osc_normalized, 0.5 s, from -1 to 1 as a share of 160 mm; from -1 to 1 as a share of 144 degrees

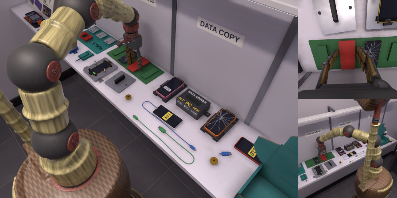R 595 307 931, -1 0 -100, 6 100 0, 68. Camera 9 -447 1723, 43 49 -75, 71 -70 -5

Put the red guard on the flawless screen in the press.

[0.000, 0.000, 0.000, 0.000, 0.000, 0.000, 0.20]
